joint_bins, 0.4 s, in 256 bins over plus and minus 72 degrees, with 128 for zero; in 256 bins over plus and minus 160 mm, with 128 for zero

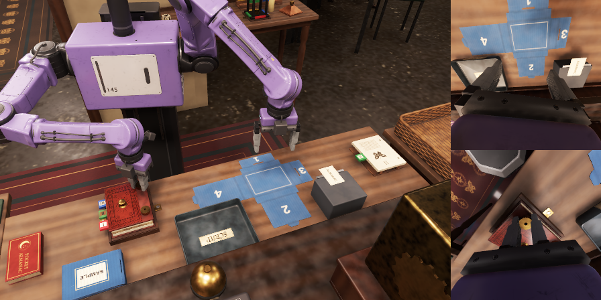R joints 85 17 87 104 51 105 -105, 399 28 74, 0 0 -100, 36 93 0, 24. L joints 155 -11 -41 116 47 -65 -37, 392 437 202, 0 0 -100, 0 100 0, 94. Torso joints 709. Base. Camera 1093 242 869, -72 5 -69, 8 100 0

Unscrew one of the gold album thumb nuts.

124 128 132 128 122 133 163 111 128 128 128 128 128 128 128 255 128 128 128 128
